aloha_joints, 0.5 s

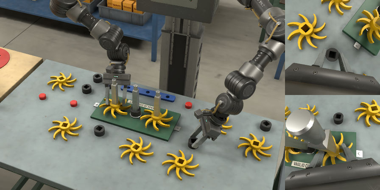R joints 88 20 -120 111 -46 -48 -25, 554 -107 898, 60 16 -79, 26 -97 0, 57. L joints 89 37 -124 78 -27 17 -108, 630 249 880, 19 -46 -87, -92 -39 0, 40. Torso joints 791. Base. Camera 1608 386 1932, -72 -25 -65, -34 94 1
[1.555, 0.639, -2.164, 1.362, -0.480, 0.298, -1.883, 0.37, 1.536, 0.355, -2.096, 1.942, -0.803, -0.843, -0.439, 0.52, 0.791, 0.000, 0.000, 0.000]

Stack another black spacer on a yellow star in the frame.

[1.609, 0.650, -2.155, 1.423, -0.519, 0.292, -1.865, 0.01, 1.571, 0.434, -2.101, 2.035, -0.771, -0.822, -0.522, 0.52, 0.792, 0.000, 0.000, 0.000]
